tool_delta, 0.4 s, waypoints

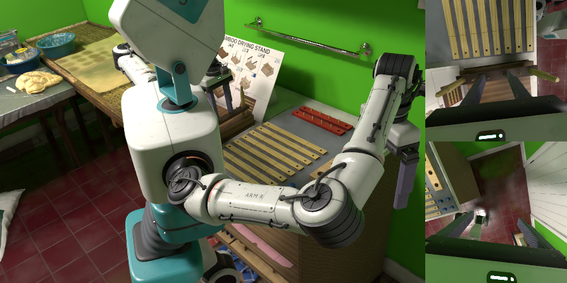R 284 604 670, 0 100 0, 24 0 -97, 128. L -63 812 1391, 9 99 -10, -76 0 -65, 63. Base. Camera 923, -7 56 83, 99 13 0

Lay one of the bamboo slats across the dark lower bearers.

R500500500 L526502475500499501500
